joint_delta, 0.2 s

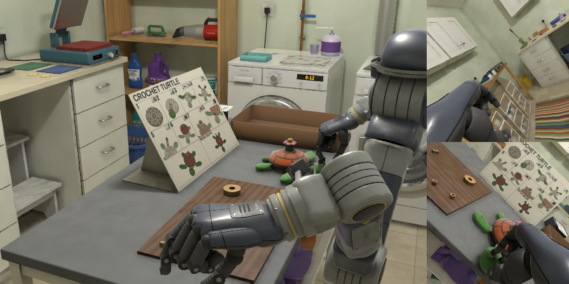R joints 53 -4 -41 127 23 -89 -33, 390 -176 63, 9 4 -100, 90 44 10, 13, tips 15 26 124, 15 66 124, 7 43 74, -10 40 66, -22 39 60. L joints 93 35 9 102 47 -90 -38, 176 680 225, 36 34 -87, -64 -59 -50, 27, tips 15 -18 124, 15 -76 125, 7 -44 74, -10 -40 66, -21 -39 60. Torso joints 554. Base. Camera -176 1064 597, 59 -73 -35, -78 -63 0

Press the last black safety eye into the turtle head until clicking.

R494514494494490483520501t500499500i500502502m500500500r500500500l500500500 L499502499502499498504501t500500500i500501500m500500500r500500500l499500500 T499 B500500500
